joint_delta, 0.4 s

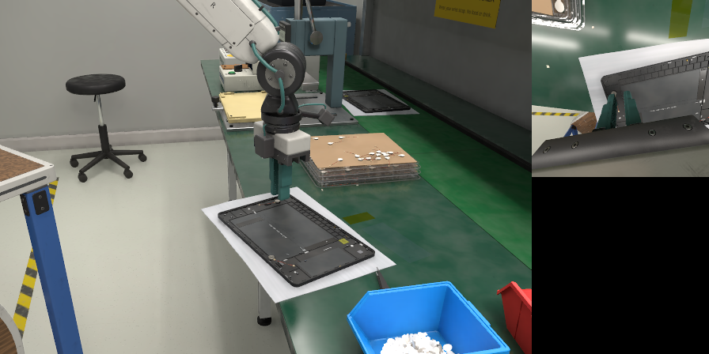R joints 62 46 88 0 46 -38, 551 -627 35, 0 0 -100, -41 -91 0, 14. Camera -113 -1045 418, 75 51 -41, 56 -83 0

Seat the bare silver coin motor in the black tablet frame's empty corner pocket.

R500481499499519501500
